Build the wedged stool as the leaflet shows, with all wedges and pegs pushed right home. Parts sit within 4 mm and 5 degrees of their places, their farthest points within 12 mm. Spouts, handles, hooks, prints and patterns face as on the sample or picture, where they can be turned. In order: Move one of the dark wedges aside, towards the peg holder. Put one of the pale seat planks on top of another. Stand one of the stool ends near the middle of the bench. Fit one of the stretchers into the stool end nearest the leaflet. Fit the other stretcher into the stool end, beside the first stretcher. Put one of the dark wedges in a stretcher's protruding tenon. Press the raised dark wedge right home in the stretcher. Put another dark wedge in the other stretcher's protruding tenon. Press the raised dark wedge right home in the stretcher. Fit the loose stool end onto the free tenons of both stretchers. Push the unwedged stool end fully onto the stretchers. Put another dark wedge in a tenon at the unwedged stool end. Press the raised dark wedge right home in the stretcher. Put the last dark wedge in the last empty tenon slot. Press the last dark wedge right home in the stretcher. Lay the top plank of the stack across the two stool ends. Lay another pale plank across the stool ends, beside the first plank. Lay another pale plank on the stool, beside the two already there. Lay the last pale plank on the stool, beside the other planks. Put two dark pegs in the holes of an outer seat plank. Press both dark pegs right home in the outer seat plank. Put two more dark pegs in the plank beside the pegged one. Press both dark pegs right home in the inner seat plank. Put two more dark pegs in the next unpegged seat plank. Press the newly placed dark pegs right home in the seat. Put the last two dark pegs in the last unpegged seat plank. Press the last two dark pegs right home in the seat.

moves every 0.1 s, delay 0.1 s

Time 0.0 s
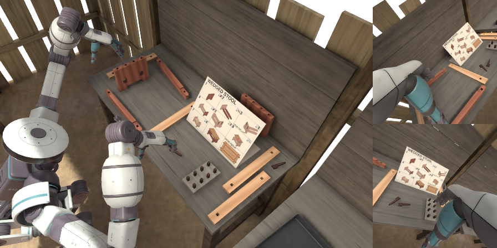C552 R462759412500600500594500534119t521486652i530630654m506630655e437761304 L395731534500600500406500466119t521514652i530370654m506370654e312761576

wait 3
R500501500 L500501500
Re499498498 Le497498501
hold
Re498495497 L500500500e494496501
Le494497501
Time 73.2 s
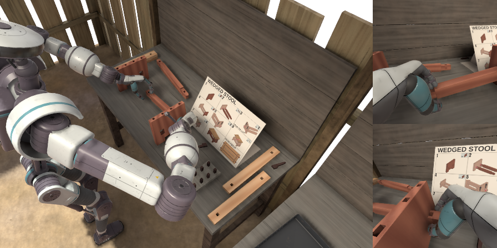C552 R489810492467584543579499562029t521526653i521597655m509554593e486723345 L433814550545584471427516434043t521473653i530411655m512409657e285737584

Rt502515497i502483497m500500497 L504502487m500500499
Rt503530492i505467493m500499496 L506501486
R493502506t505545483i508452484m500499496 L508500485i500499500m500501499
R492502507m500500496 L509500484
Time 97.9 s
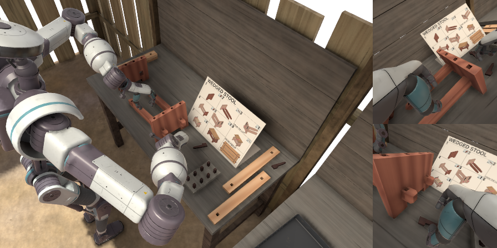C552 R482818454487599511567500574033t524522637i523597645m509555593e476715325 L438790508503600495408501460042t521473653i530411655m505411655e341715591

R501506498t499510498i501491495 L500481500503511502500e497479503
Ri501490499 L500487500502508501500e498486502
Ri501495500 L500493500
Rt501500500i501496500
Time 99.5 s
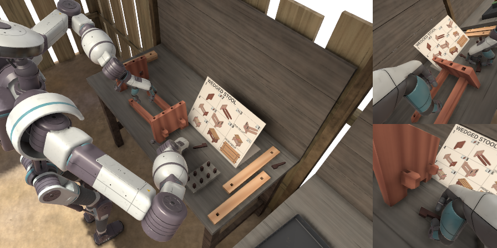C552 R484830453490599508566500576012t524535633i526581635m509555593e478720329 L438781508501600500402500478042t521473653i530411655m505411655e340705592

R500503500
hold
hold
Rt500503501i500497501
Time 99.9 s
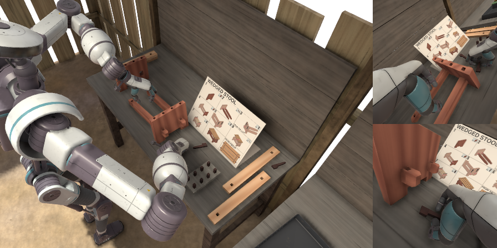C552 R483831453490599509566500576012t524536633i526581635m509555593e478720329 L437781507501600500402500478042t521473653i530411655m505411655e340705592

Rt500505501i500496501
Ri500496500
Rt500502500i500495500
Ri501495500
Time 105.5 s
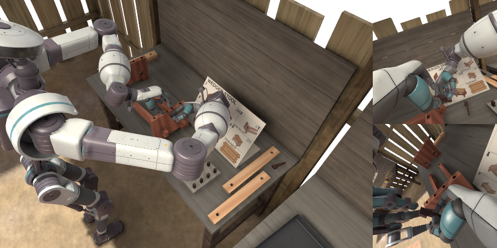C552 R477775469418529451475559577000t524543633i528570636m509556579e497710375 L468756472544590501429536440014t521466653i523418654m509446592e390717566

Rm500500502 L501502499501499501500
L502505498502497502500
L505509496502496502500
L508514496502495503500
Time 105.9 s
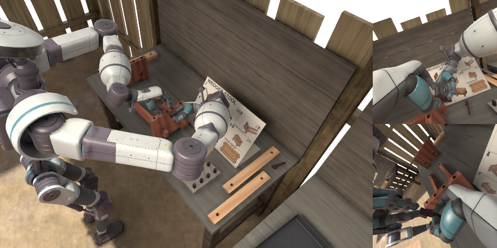C552 R477775470418529451475559577000t524543633i528570636m509556581e496710375 L468757472543590502429536439014t521466653i523418654m509446592e391717564

L508515497502496502500
L506511499e507502494
L502506500e503499498
hold
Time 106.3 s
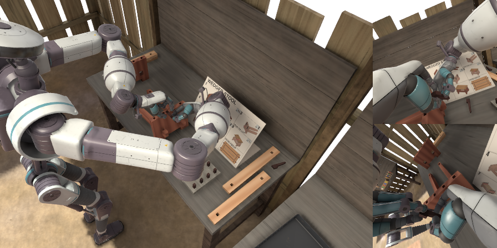C552 R477776469418529451475559577000t524543633i528570636m509556581e497710375 L471763471541591507432535436014t521466653i523418654m509446592e395720560

L500500501
Lt500497500
Lt500494500i500504501
Lt500494500
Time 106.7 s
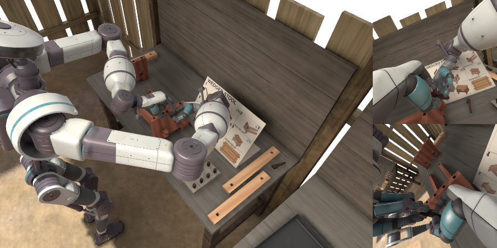C552 R477775469418529451475559577000t524543633i528570636m509556582e497710375 L471763471541591507432535436013t521466653i523418654m509446592e395720560

Lt500495500i500505500
Lt500495500i501506500
Lt500495500i501507500
Lt500495500i501507500
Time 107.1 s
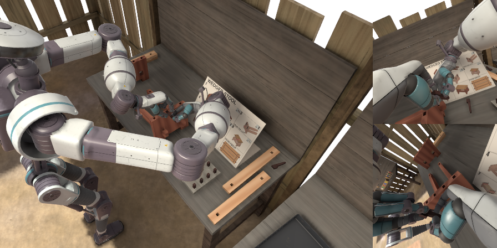C552 R477776469418529451475559577000t524543633i528570636m509556582e497710375 L471763471541591507432535436003t521459653i524424655m509446592e395720560

Lt500499500i501507500
Lt501492497i502509497m500500499
Lt502483494i503516493m500500496
Lt503476491i504522490
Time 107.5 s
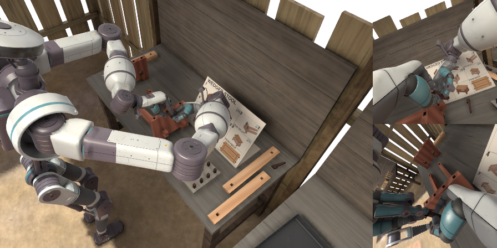C552 R477776469418529451475559577000t524543633i528570636m509556582e497710375 L471763471541591507432535436000t521457654i524429656m509446592e395720560

Lm500500496
Lm500500496
Lm500500496
Lm500500496
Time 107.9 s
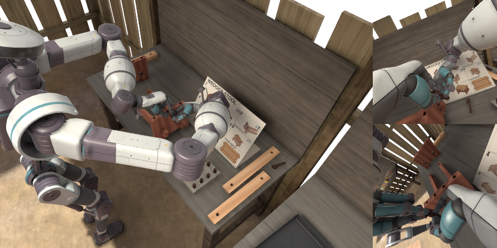C552 R477775469418529451475559577000t523543634i528570636m509556582e497710375 L471763471541591507432535436000t522455653i526429655m509446587e395720560

Rt502504498i500497498
Lm500500496
Rt501503499i500498499
Rt500501500i500499500
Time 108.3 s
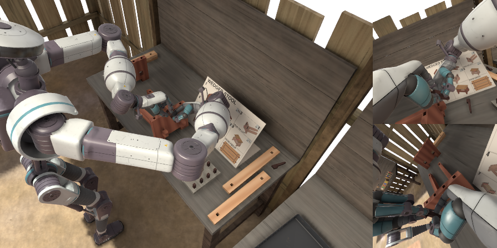C552 R477776469418529451475559577000t524543633i527570636m509556582e497710375 L471763471541591507432535436000t522455653i526429655m509446582e395720560

Rt499500500i501500500 Lm500499498
Rt499499500i500501500
hold
Rt500499500i500502500
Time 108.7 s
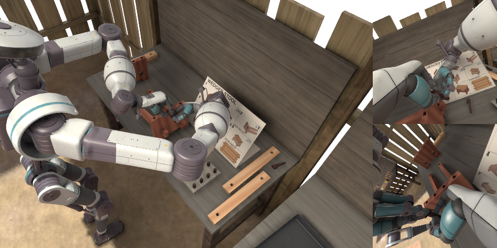C552 R477776469418529451475559577001t523541634i528571636m509556582e497710375 L471763471541591507432535436000t521455653i526429655m509445579e395720560

Rt500497500i500503500 Lt505479493m500499500
Rt501493500i499508500m500499503
Rt501491500i499510499m500499506
Rt501491500i499511499m500499508
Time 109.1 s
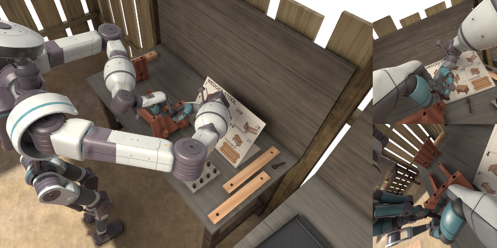C552 R477776469418529451475559577007t523538634i527575636m509555582e497710375 L471763471541591507432535436000t521455653i526429655m509444579e395720560

Rt500495499m500500507
Rt500499499i499503500m500500505
hold
hold
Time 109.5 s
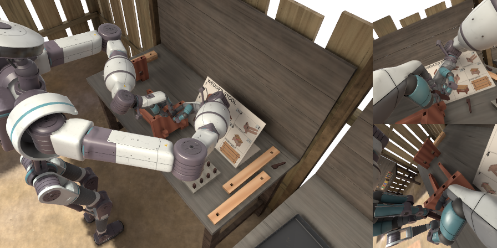C552 R477776469418529451475559577019t524530633i526585635m509554592e497710375 L471763471541591507432535436000t521455653i526429655m509444579e395720560

hold
R503499502
R507498505 Lt506479493
R512496508
R515495509
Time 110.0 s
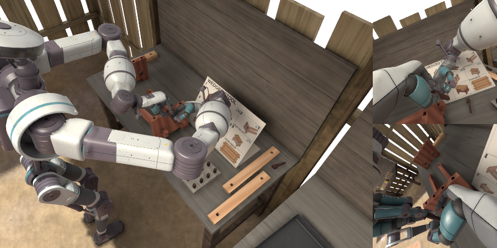C552 R479775471418529451475559577019t524531633i525585635m509554592e497710376 L471763471541591507432535436000t522455653i526429655m509444579e395720560

R514495508
R510496506
hold
hold
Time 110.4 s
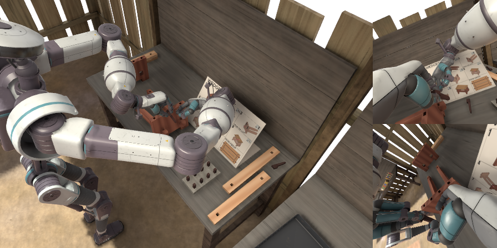C552 R484773474418529451475559577019t524531633i525585635m509554592e497710380 L471763471541591507432535436000t522455653i526429655m509444579e395720560

hold
hold
R504500502t500501500i500499500 Lt507479492
R508500503501499499500t500505500i500495500e501497506
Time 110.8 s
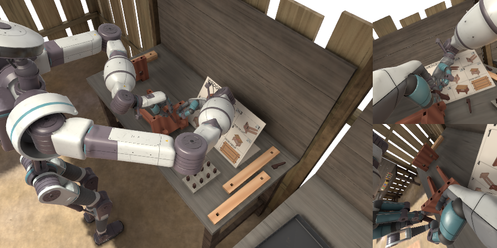C552 R484773474418529451475559577019t524531633i525585635m509554592e497710381 L471763471541591507432535436000t522455653i526429655m509444579e395720560

R511503503504499496500e501496505
R513507502506498493500t500501500i500499500
R513512499509497489500t500502499i500498499m500500498
R511518496510496487500t500499500i500499500m500500501 L500501500500500501500
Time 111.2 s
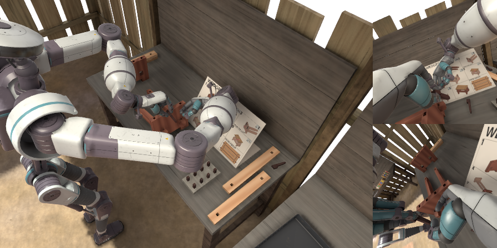C552 R490775475421538451477556580013t524534633i526582635m509554592e497709382 L471763471541591507432535436000t523455653i526429655m509444579e395720560

R510520494512496486500m500500501 L502502502501499502500
R510520493512496485500t500502499i500497499m500500499 L504503505501498504500
R509521492512496485500t500500501i500500501m500501500e497497477 L508506509502497507500
R509521492513496485500t500501501i500501501m500500501e496497476 L512508513502496509500
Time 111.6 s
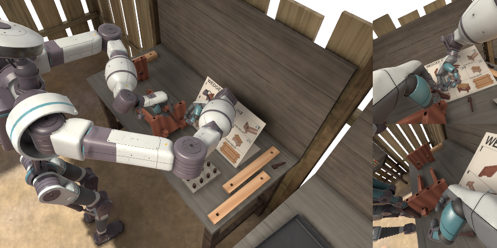C552 R495785473434561455482546587011t524535632i526579634m509554592e497710376 L472765473536593509431533435000t523455653i526429655m509444579e396720560

R509522492513496485500 L516511517503495512500
R509521491512497485500i500501500 L518513520504494514500
R508522491512497485500 L519515521504494516500e510495492
R508522492513496485500 L520515522504494516500e511494491
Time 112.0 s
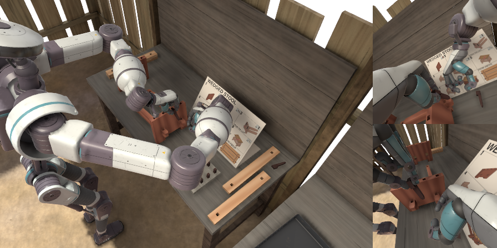C552 R499795469452580465486533593011t524536634i526581636m509554593e495710366 L478770481518597515431523431000t523455653i526429655m509444579e398719558

R508522492513496485500 L519514522504494515500e511496489
R508522491512496485500 L517516521504494514500e510499489
R508522491512496485500 L513517518503495511500e508501491
R507524491513496486500 L508517515502496508500e504503494
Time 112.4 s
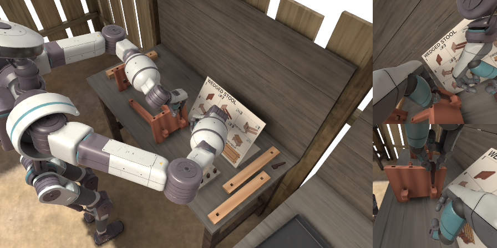C552 R504805467474594478485518597011t524536634i526581636m509554593e492712355 L485777491494598521434512426000t523455653i526429655m509444579e402718553

R507524491512496486500 L503516511502498504500e501505498
R507523492511497486500 L500513508501499502500e498504500
R505522494509497489500 L498511505
R505519495507498492500 L499506503
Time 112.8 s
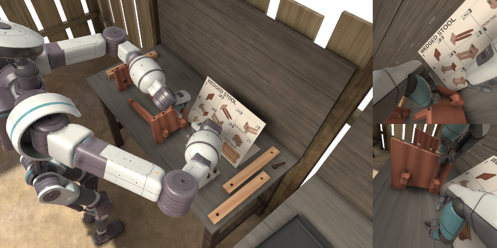C552 R508816464494600494482505598011t524536634i526581636m509554593e488715346 L486783495487597522435509424000t523455653i526429655m509444579e403719552

R502516497504499495500 L499504501
R501511498502499498500
hold
hold
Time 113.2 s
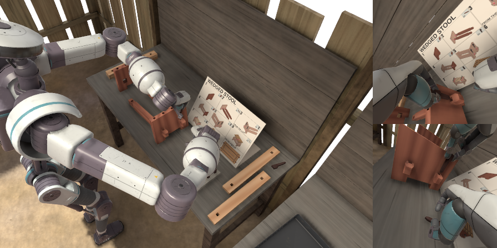C552 R509821463500600499480501598011t524536634i526581636m509554593e486717343 L486784495487597522435509424000t523455653i526429655m509444579e403720552

hold
L500500500500501500500
L500501500500502500500
L499501501500504500500
L499502501500505500500
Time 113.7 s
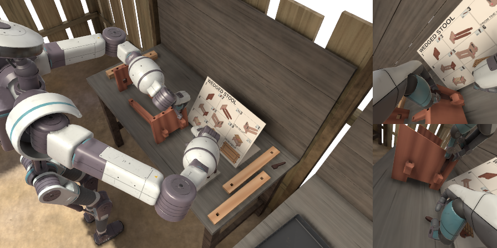C552 R509821463500600499480501598011t524536634i526581636m509554593e486717343 L486785495488597523434509426000t523455653i526429655m509444579e402720552

L499503501500506500500
L499504500499506501500
L499505501499504501500
L500507501500503500500
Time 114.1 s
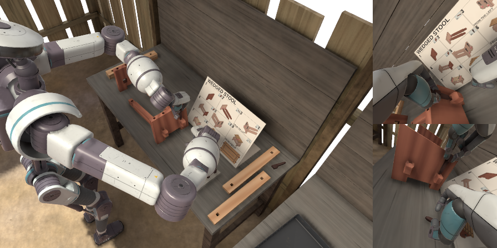C552 R509821463500600499480501598011t524536634i526581636m509554593e486717343 L485786496489597523428508431000t523455653i526429655m509444579e401720554

R500501500 L500508500
L500508500
L500506500
L500505500t507479493
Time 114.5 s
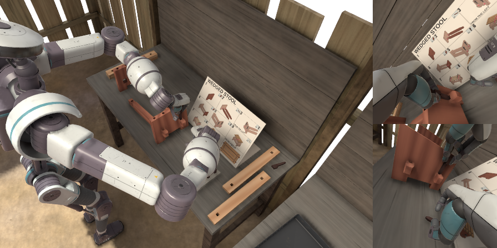C552 R509821463500600499480501598011t524536634i526581636m509554593e486718343 L485789496490597524426509433000t523455653i526429655m509444579e400721555

hold
L500505501
hold
hold
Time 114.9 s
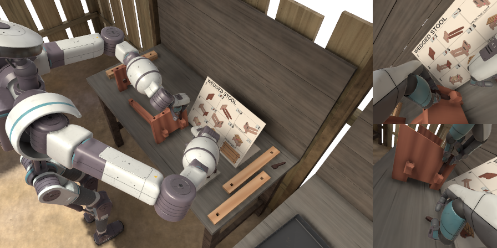C552 R509822463500600499480501598011t524536634i526581636m509554593e486718343 L485789496490597524426509433000t523455653i526429655m509444579e400721555

L500502500t505484495i501517494
L500500500500500500500t502494498i500506498
L500500500t500500499i501500500e501496501
Lt500501500i501499500
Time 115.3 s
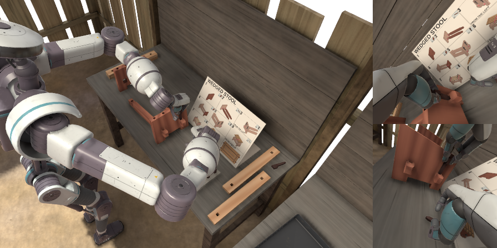C552 R509822463500600499480501598011t524536634i526581636m509554593e486718343 L485789496490597524426509433000t523456653i526428655m509444579e400721555

hold
L500498500t500501500i500499500
L499492501t500502500i499498500
L499486501t499506500i498493499m500501504
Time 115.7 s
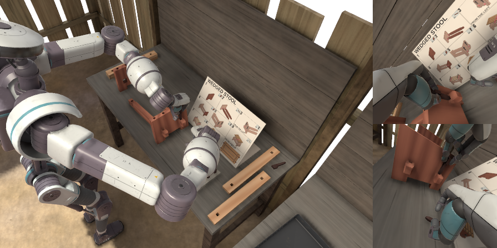C552 R509821463500600499480501598011t524536634i526581636m509554593e486718343 L485788496490597524426509433002t523458653i527426656m509444579e400720555

L499483502t499509500i497491499m500500507
L498486500500501500500i498492500m500500507
L494492496500503504500t499504500m500500507
L491497492499505507500i499499500m500500503
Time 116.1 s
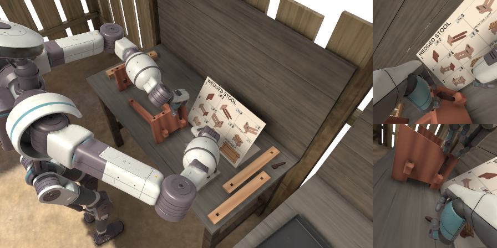C552 R509821463500600499480501598011t524536634i526581636m509554593e486718343 L484782496490597524425508434015t522466653i524417655m509445586e399717557

L491500492499506508500m500500503e502494500
L493501494499505506500m500500503
L496500496
Lm500500502
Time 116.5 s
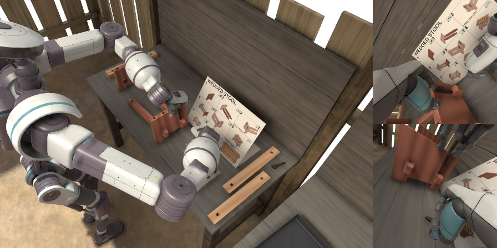C552 R509821463500600499480501598011t524536634i526581636m509554593e486718343 L481782493482595524420500440016t522467653i523417655m509445591e400715557

Lm500501502
hold
L500501500500500501500
L500503500
L499505499
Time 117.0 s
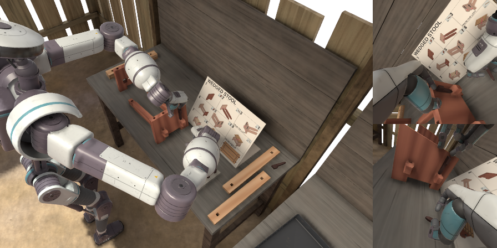C552 R509821463500600499480501598011t524536634i526581636m509554593e486718343 L480782493482595524420500440015t522467653i523417655m509446593e400716556

L499508500
L499509500
L499512500
L499513500
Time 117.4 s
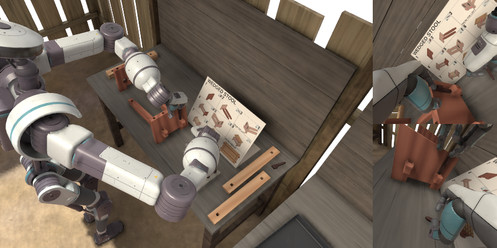C552 R509821463500600499480501598011t524536634i526581636m509554593e486718343 L480783493482595524420500439015t522467653i523417655m509446593e400717556

L499513501499500502500
L499513501
L498514501
L498514501
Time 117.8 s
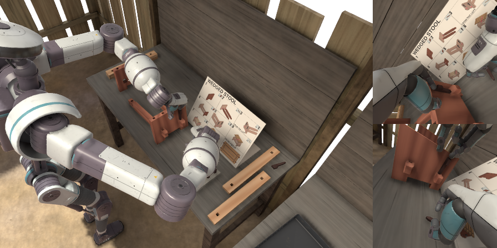C552 R509822463500600499480501598011t524536634i526581636m509554593e486718343 L480784493483595525421502439016t522467653i523416655m509446593e400717556

L498514502
L498514502
L498515502
L498515502t499501500
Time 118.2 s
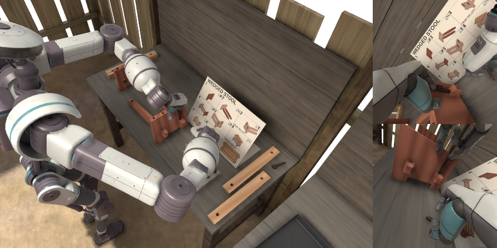C552 R509822463500600499480501598011t524536634i526581636m509554593e486718343 L480785493484595525421502439016t522467653i523416655m509446593e400718556

L497515502
L497515502
L497516502i500502500
L498516502i500502501
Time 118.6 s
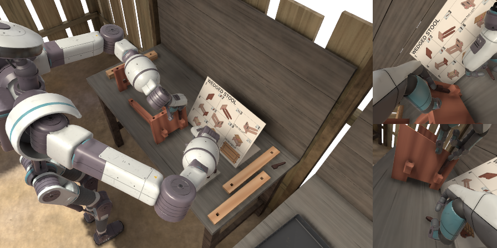C552 R509821463500600499480501598011t524536634i526581636m509554593e486718343 L480786493484595525421502439016t522467653i523416655m509446593e400719556

hold
L497515502
hold
hold
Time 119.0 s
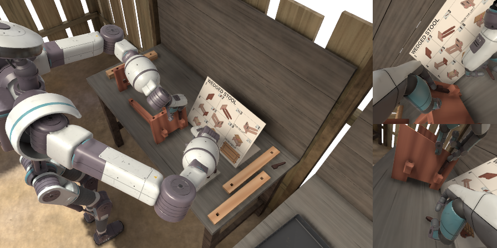C552 R509821463500600499480501598011t524536634i526581636m509554593e486718343 L480787493484596525421503439016t521468653i523416655m509446593e400719556

hold
L497517502t499500500i501502499
L497520501e498506499
L497524500e498508499
L498526500498500503500e498511499
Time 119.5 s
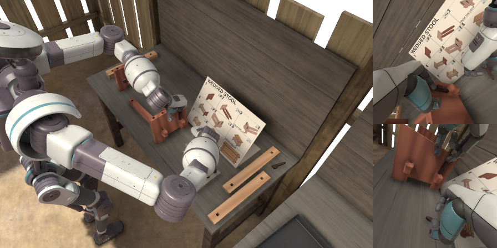C552 R509821463500600499480501598011t524536634i526581636m509554593e486718343 L480788493484596525420502439015t522467653i523417654m509446593e400719555

L497528500i500501501
L497527500498500503500t498501500
L497527501i500500501
L496528501498500503500t498501500
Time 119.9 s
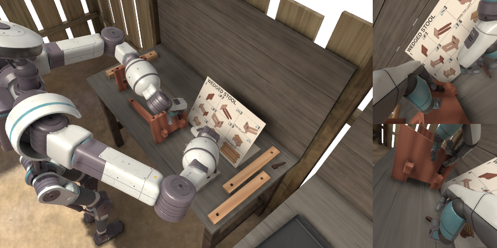C552 R509821463500600499480501598011t524536634i526581636m509554593e486718343 L480793492484596524421502439015t522467653i523418654m509446593e400722554

L496526502i500500501
L496524503t497501500i500500501
hold
Li500499501
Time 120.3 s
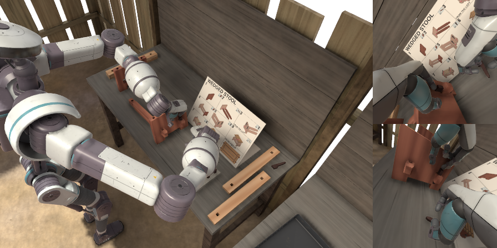C552 R508821462500600499480501598011t524536634i526581636m509554593e486718343 L480796491486596525421504439015t522467653i523417655m509446593e400724554

L496524504
hold
hold
R503502502 L497521504
R503505502 L497517503498500505500i500499501
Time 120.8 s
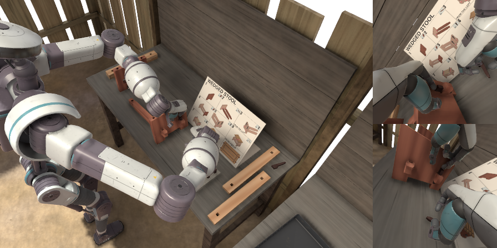C552 R508821462500600499480501598011t524536634i526581636m509554593e486718343 L480796491486596525421505439015t522467653i523417655m509446593e400724554

R504509502501501500500 L498508502498500503500e499499501
R504512502 L500497500499500502500t497501501
R503513502 L503481499
R501514502500500499500e502502507 L505465496500500501500
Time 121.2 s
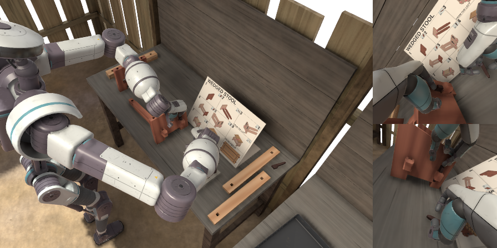C552 R509825463500600500481500598011t524536634i526581636m509554593e486719344 L480795491486596525421505439016t521468653i523416656m509446593e400723554

R500514500500501499500 L505460493t501499499i500500499
R500515499 L504467493t502499499i500501499e507481497
R500513499 L503478495e505486498
R500509500 L503486497
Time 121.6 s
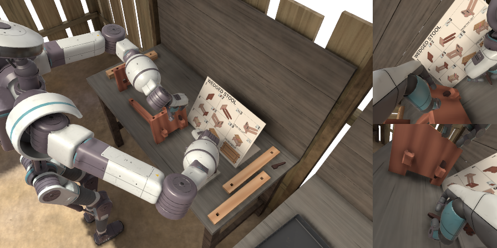C552 R510830463501600500482500598011t524536634i526581636m509554593e486721346 L482780489486596525421504439015t520467653i523417655m509446593e403716553

L501495498
hold
L500502500
Rt500501500i500499501
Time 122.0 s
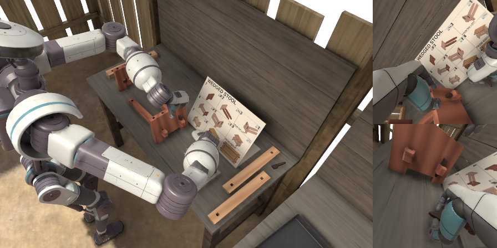C552 R510831464501600500482500598011t524536634i526580635m509554593e486722346 L483776488485596525421504439015t521467653i523417655m509446593e404713553

Rt500505500i500496501
hold
Ri500495500
Rt500502499i501495500
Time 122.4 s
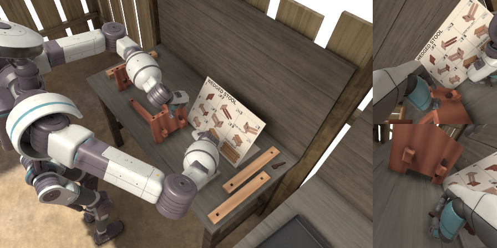C552 R510831464501600500482500598005t524540634i526577635m509554593e486722346 L483776488485596525421504439015t521467653i523417655m509446593e404713553

Rt500502499i501495500
Rt500503500i500496501
Ri500496501
Rt500499500i500499501
